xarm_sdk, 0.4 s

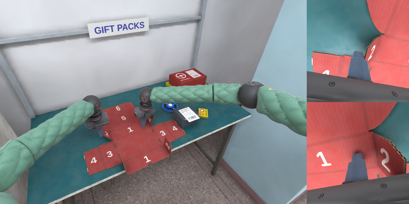R 887 114 15, -2 14 -99, 15 -98 -14, 0. L 849 359 55, 1 -4 -100, 15 -99 4, 0. Base. Camera 148 303 773, 75 -26 -61, -32 -95 1
right.set_servo_cartesian([887.4, 113.7, 15.2, -172.2, -0.2, 8.7])
right.set_gripper_position(0)
left.set_servo_cartesian([848.6, 358.9, 55.4, 177.6, -0.2, 8.9])
left.set_gripper_position(0)
base.move(0.0, 0.0, 0.0)

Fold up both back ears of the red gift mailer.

right.set_servo_cartesian([886.4, 114.1, 9.6, -172.1, 0.2, 8.8])
right.set_gripper_position(12)
left.set_servo_cartesian([856.9, 309.2, 59.0, 172.3, -0.2, 9.0])
base.move(0.0, -0.1, 0.0)
